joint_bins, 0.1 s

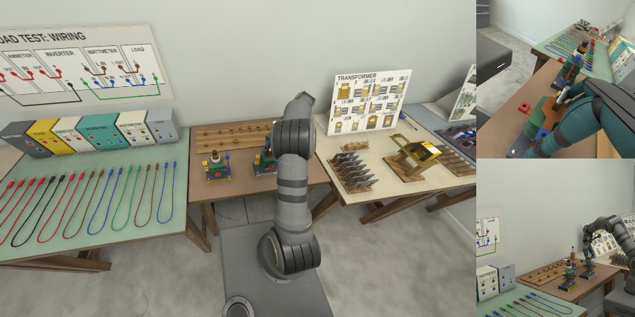R joints -1 36 -35 82 41 106 -116, 407 -73 111, -39 2 -92, 5 100 0, 55, tips 12 -6 104, 13 84 106, 6 38 53. Torso joints 476. Base. Head -10 52. Camera 14 146 613, 61 -11 -79, -17 -99 0

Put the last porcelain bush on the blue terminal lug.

129 128 129 122 129 132 132 173 128 128 128 128 128 128 128 128 128 128 128 128 128 128 128
